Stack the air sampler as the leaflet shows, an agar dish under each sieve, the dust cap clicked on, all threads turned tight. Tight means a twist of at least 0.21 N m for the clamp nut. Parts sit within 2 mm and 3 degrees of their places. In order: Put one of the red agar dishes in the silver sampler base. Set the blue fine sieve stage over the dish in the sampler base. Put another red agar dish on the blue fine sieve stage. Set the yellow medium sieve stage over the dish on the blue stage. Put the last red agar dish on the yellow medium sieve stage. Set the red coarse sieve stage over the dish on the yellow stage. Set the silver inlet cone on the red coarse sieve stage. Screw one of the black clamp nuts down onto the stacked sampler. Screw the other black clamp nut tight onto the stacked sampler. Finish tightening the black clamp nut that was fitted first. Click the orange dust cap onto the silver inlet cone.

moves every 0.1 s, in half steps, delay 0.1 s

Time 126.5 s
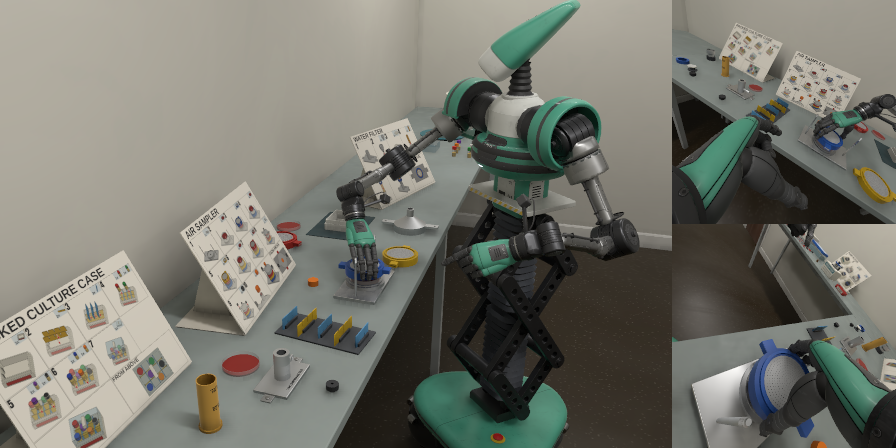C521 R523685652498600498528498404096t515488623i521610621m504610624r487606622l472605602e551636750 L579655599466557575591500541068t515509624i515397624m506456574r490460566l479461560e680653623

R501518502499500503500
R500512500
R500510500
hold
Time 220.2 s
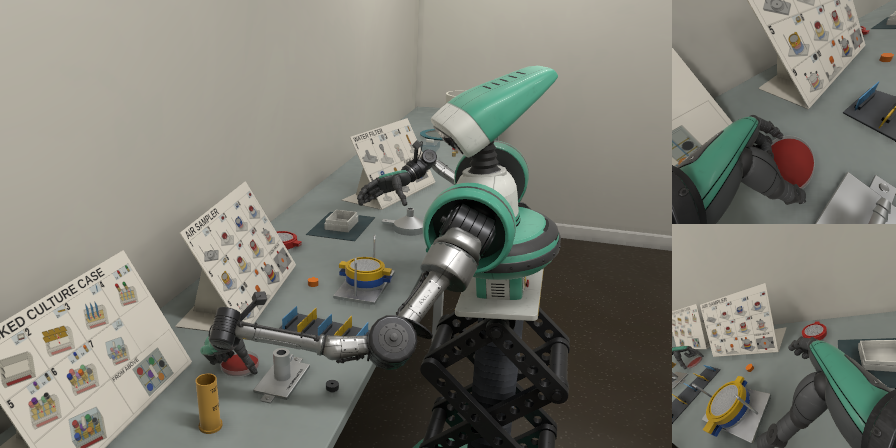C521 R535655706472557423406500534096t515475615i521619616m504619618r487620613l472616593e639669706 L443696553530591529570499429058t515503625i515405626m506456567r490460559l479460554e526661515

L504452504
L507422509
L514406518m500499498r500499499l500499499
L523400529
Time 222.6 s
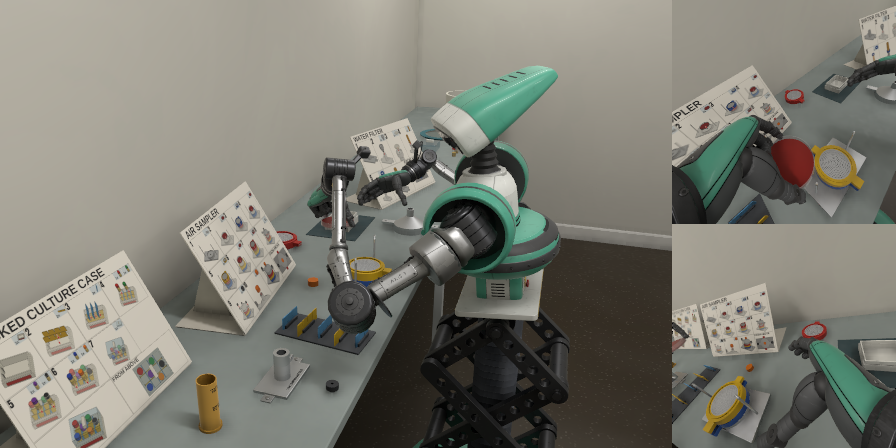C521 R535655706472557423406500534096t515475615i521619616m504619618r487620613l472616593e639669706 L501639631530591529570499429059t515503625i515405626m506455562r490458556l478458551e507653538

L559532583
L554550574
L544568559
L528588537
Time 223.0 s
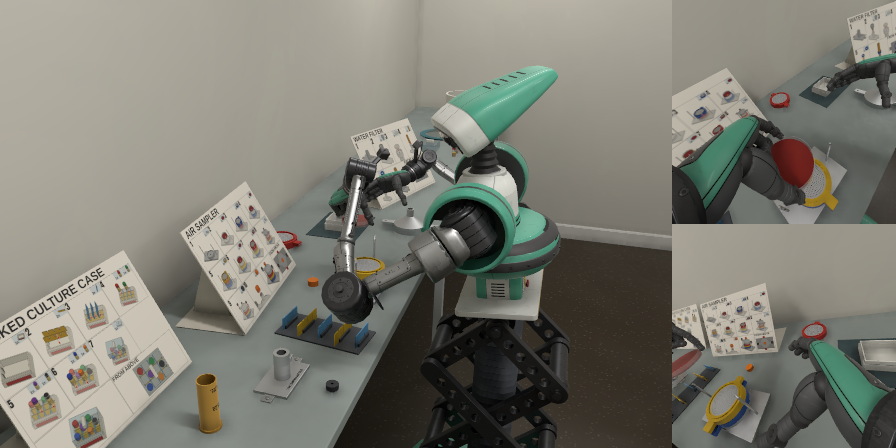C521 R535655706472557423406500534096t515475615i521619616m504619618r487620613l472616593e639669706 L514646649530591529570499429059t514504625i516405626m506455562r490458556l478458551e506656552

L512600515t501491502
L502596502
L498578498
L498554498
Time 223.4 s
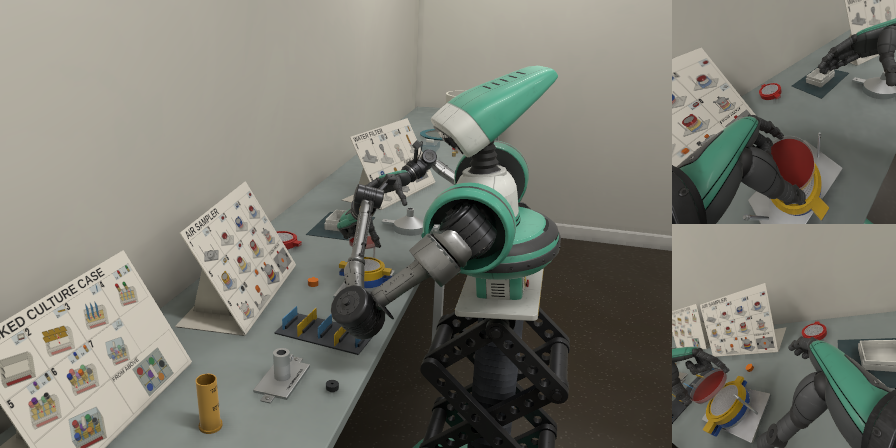C521 R535655706472557423406500534096t515475615i521619616m504619618r487620613l472616593e639669706 L518666654530591529570499428059t514504625i516405626m506455562r490458556l478458551e512665549

L500532500
L500516500
hold
hold
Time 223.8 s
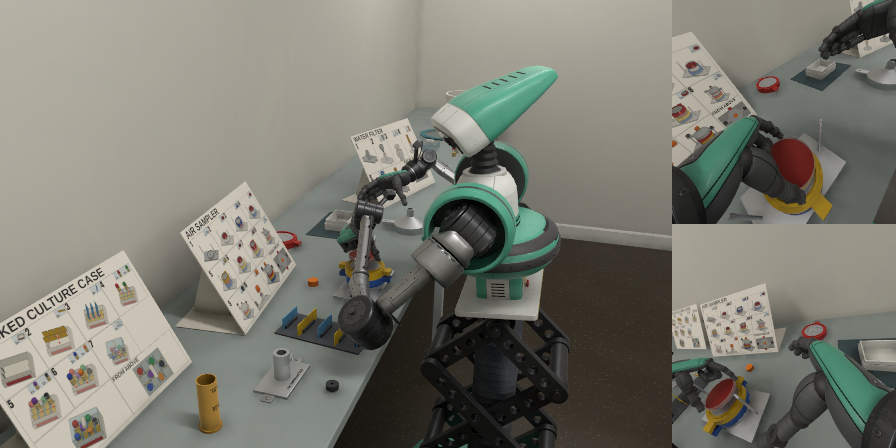C521 R535655706472557423406500534096t515475615i521619616m504619618r487620613l472616593e639669706 L518674654530591529570500429059t515504625i516405626m506455562r490458556l478458551e515668546

hold
L505514494
L507526491
L507526491
L502518496502500500500
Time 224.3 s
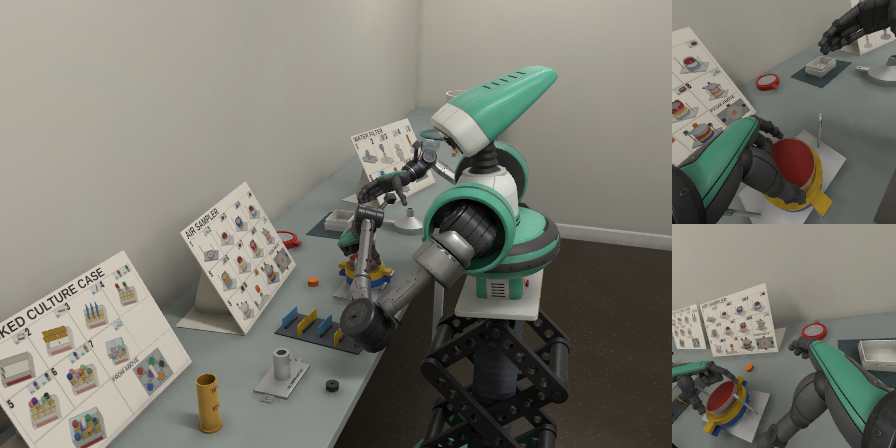C521 R535655706472557423406500534096t515475615i521619616m504619618r487620613l472616593e639669706 L519677653530591529570499429059t515504625i516405626m506455562r490458556l478458551e516669544

L500516500
L500512500
L500508500t501492501i499508501
hold
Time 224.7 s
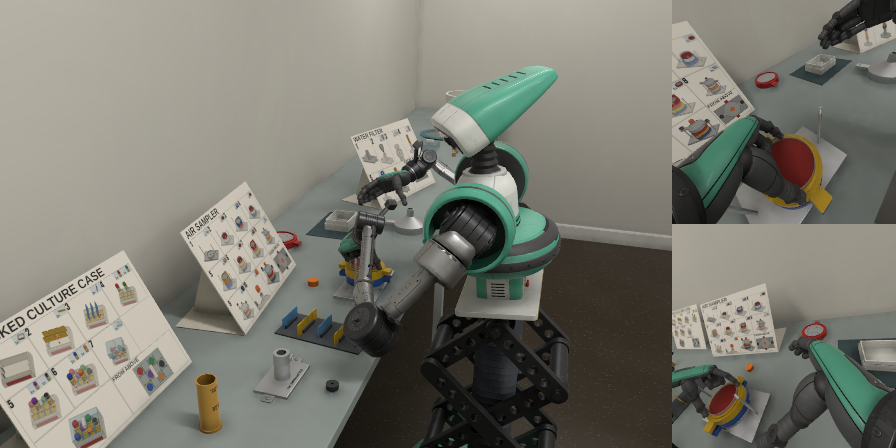C521 R535655706472557423406500534096t515475615i521619616m504619618r487620613l472616593e639669706 L519680653530591530570500428059t515505625i516405626m506455562r490458556l478458551e518670542

hold
Lt500490501i500509501
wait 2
L500500500
L500496500
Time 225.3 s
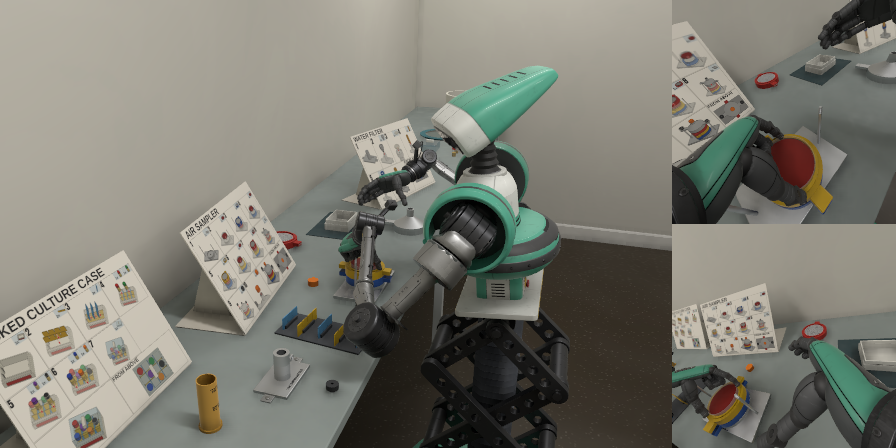C521 R535655706472557423406500534096t515475615i521619616m504619618r487620613l472616593e639669706 L519680653530591530570501428059t516505624i516406626m506455562r490458556l478458551e518670542

L500496500t500489502i500510501
hold
L500500498
L500504498t500492501i500508501
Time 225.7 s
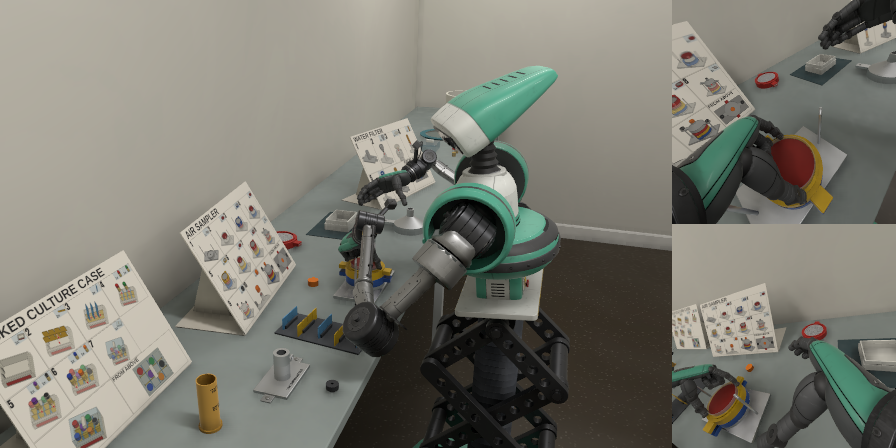C521 R535655706472557423406500534096t515475615i521619616m504619618r487620613l472616593e639669706 L519680653530591530570500429059t516504625i515406626m506455562r490458556l478458551e518670542

Lt500497500i500503500
Lt500501500i500499500
Lt500501500i500499500
Lt500502500i500498500
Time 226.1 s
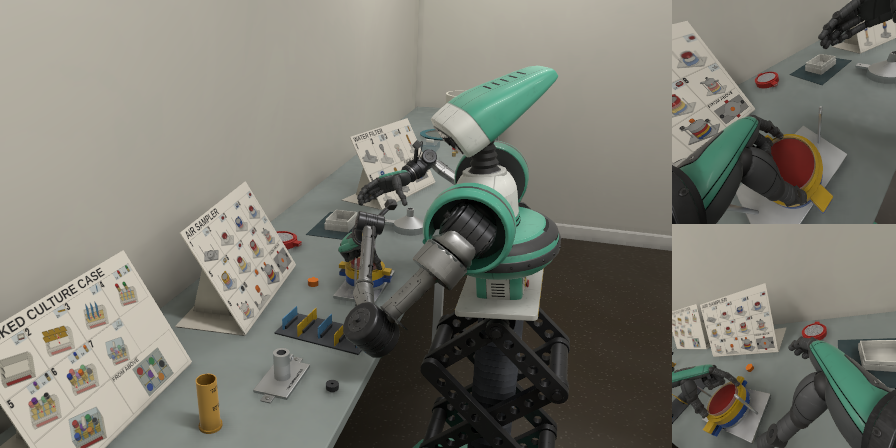C521 R535655706472557423406500534096t515475615i521619616m504619618r487620613l472616593e639669706 L519680652530591530570500428060t516505624i515405625m506455562r490458556l478458551e518670542

Lt500502500i500498500
Lt500504499i500494499m500501502r500501501l500501501
Lt500502500i500494499m500501506r500503503l500502504
Lt499501500i499495499m500502507r500501506l500501503
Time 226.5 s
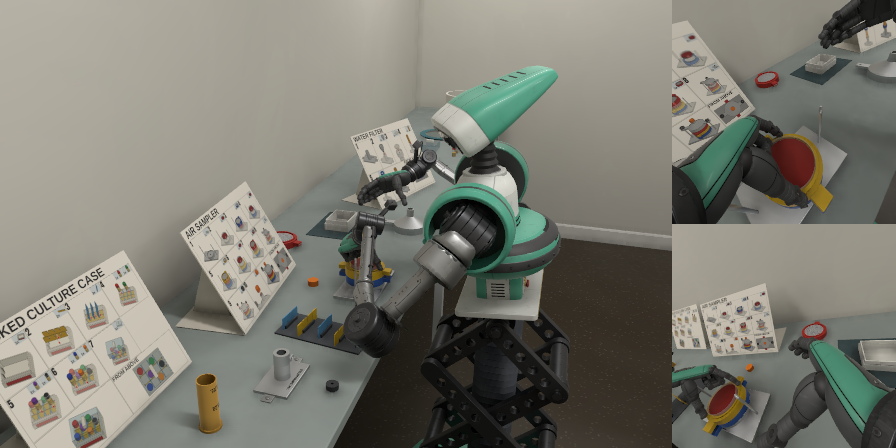C521 R535655706472557423406500534096t515475615i521619616m504619618r487620613l472616593e639669706 L519680652530591530570500429066t516509624i516401625m506455563r490458556l478459551e518670542

Li499499500m500501507r500501504l501502503
Lm500500505r500500503l501501504
L500498500m500499504r500500502l501501504
Lr500500502l500499503
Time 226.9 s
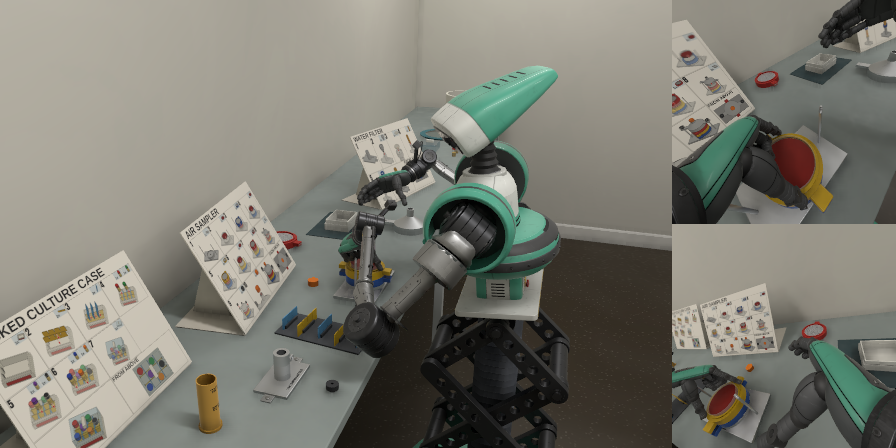C521 R535655706472557423406500534096t515475615i521619616m504619618r487620613l472616593e639669706 L519681652530591530570500429068t515509624i515397624m506457572r490460562l478461557e518670542

L500494500r500500502l500500502
L500488500r500500502
L500480500r500500502
L500472500l501500500
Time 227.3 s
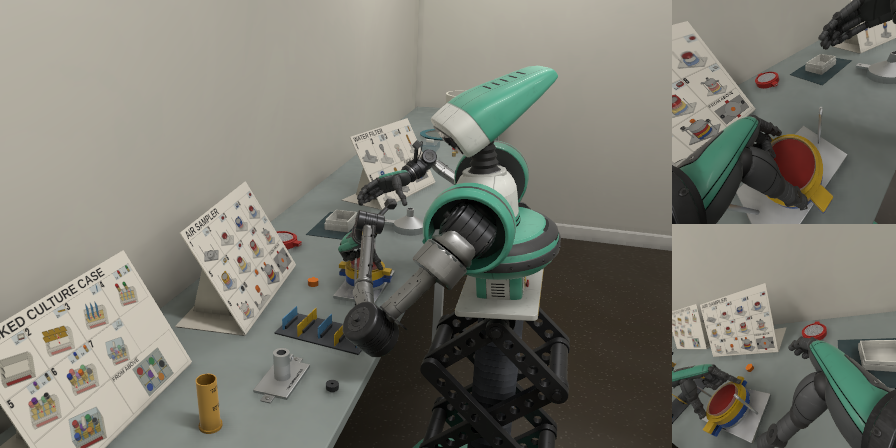C521 R535655706472557423406500534096t515475615i521619616m504619618r487620613l472616593e639669706 L519679652530591530570500429068t515509624i515397625m506456574r490460565l478461560e518669542

L500460500
R500496500 L498454496500498500500
R500484500 L492452477502496498500
R500470498 L483452454507494495500
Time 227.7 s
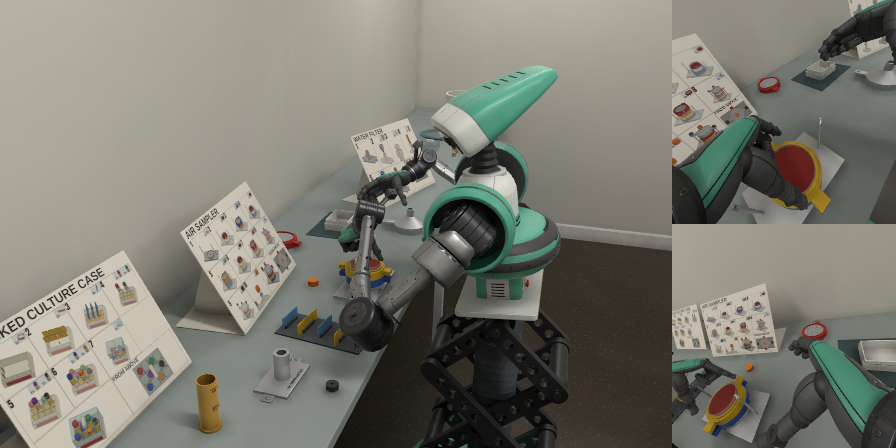C521 R535655706472557423406500534096t515475615i521619616m504619618r487620613l472616593e639668706 L519672652530591530570500429068t515509624i515397625m506456574r490460566l479461560e515667545

R500458498 L475448433509492493500
R500452498 L470442422511490493500
R500450498 L469438420513488493500
R500450498500498500500 L471440420511488491500
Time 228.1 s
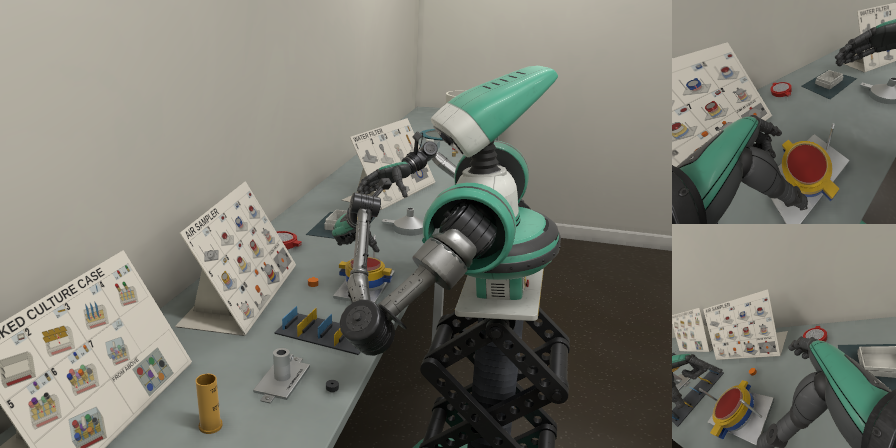C521 R535646706472557423406500534096t515475615i521619616m504619618r487620613l472616593e637665711 L513658638532587539575502434068t515509624i515397625m506456574r490460566l479461560e517662528

R500448498 L471438420511490491500
R500448498 L469438420511490491500e533460421
R500448498 L469438420511488491500e538462426
R502450498 L471438418513488491500e543470438
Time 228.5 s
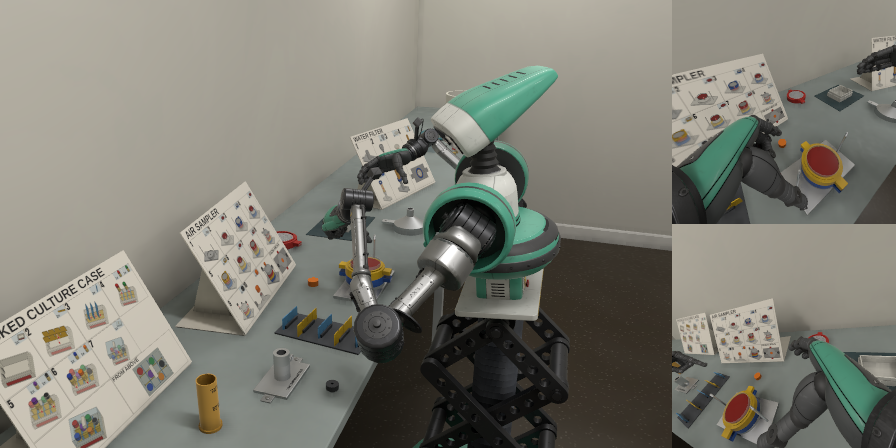C521 R535635706473557423406500534096t515475615i521619616m504619618r487620613l472616593e634660716 L506645621533581549581503441068t515509624i515397625m506456574r490460566l479461560e524654512

R502450500 L471438420513490491500e542484452
R500450500 L469438420511490493500e536496470
R498450500 L467438420511488493500e528506485
R500450498 L469440420511488491500
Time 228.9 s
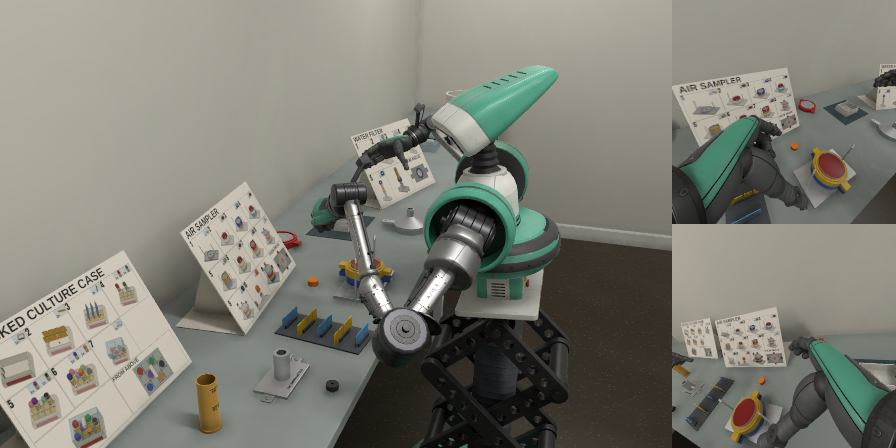C521 R535626706473557423406500534096t515475615i521619616m504619618r487620613l472616593e632655720 L501633607532575557585503448068t515509624i515397625m506456574r490460566l479461560e530652505

R500450498 L469440420511490491500
R500448498 L469438418513490491500
R500448498 L469438418513488491500
R500450498 L469438420511488491500
